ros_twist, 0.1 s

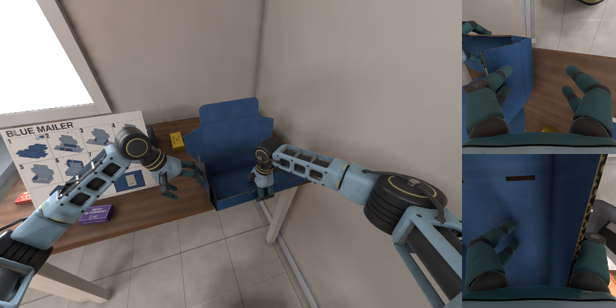R 546 -73 794, 4 2 -100, -92 -38 -4, 56, tips 18 -42 130, 19 31 130, -19 31 130, -19 -42 130. L 474 177 902, 16 -39 -91, -36 83 -42, 79, tips 19 48 131, 19 -47 131, -19 -56 129, -19 48 131. Base. Head 4 42. Camera 134 8 1360, 74 5 -67, 7 -100 0

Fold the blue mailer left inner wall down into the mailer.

right_twist: {linear: {x: 0.000, y: 0.000, z: 0.000}, angular: {x: 0.00, y: 0.00, z: 0.00}}
right_gripper: {position: 0.044}
right_thumb: {thumb_x: 0.000, thumb_y: -0.010, thumb_z: -0.001}
right_index: {index_x: 0.000, index_y: 0.000, index_z: 0.000}
right_middle: {middle_x: 0.000, middle_y: 0.000, middle_z: 0.000}
right_ring: {ring_x: 0.000, ring_y: 0.000, ring_z: 0.000}
left_twist: {linear: {x: 0.069, y: -0.143, z: -0.013}, angular: {x: 0.00, y: 0.00, z: 0.00}}
left_gripper: {position: 0.080}
left_thumb: {thumb_x: 0.000, thumb_y: 0.000, thumb_z: 0.000}
left_index: {index_x: 0.000, index_y: 0.000, index_z: 0.000}
left_middle: {middle_x: 0.000, middle_y: 0.013, middle_z: 0.006}
left_ring: {ring_x: 0.000, ring_y: 0.000, ring_z: 0.000}
cmd_vel: {linear: {x: 0.000, y: 0.000}, angular: {z: 0.00}}
head: {pan: 0.00, tilt: 0.00}
